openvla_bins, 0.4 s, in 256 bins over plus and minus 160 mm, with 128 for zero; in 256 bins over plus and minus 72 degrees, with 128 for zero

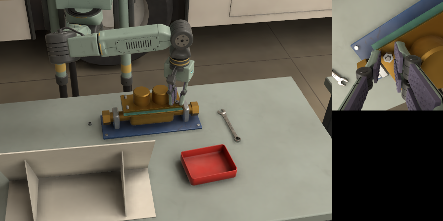R 37 -40 1604, -3 76 65, -93 -25 25, 18. Base. Camera 1130, 3 -76 -65

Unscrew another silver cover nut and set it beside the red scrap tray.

128 128 128 127 168 162 16 128 128 128
